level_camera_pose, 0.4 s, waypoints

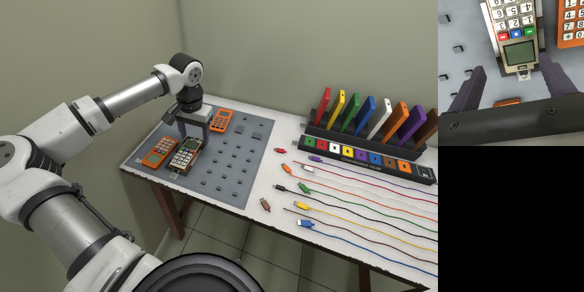R -77 454 455, 0 100 -1, -93 0 36, 69. Base. Camera 514, 0 74 68, 100 0 0
R481614364500600499407500536069 B500500500

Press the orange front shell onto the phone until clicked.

R501616396500600500405500532068
